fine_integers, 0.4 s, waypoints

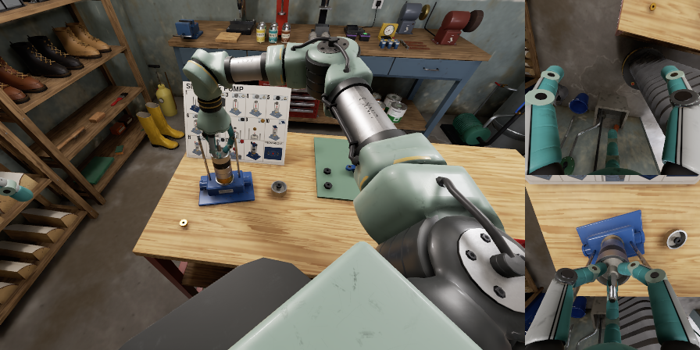R 582 -222 194, 0 0 -100, -95 -32 0, 19, tips 0 -18 146, 15 9 147, -15 8 146. L 439 216 395, 0 0 -100, 0 -100 0, 142, tips 0 82 147, 71 -41 147, -71 -41 147. Base. Head -35 48. Camera 92 -45 640, 55 -38 -74, -57 -82 0
58208,-22207,19399,-25508,18296,72,1923,0,-1826,14642,1515,870,14653,-1491,840,14635,43890,21589,39475,31413,3,-36,14210,0,8201,14657,7108,-4104,14653,-7110,-4103,14653,0,0,0,-6056,8355

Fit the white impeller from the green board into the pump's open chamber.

58187,-22208,19827,-25748,17960,72,2370,0,-2005,14635,1736,974,14644,-1686,976,14634,43863,21587,39492,31419,1,-11,14210,0,8202,14656,7110,-4105,14652,-7110,-4103,14653,6,10,3,-6054,8354
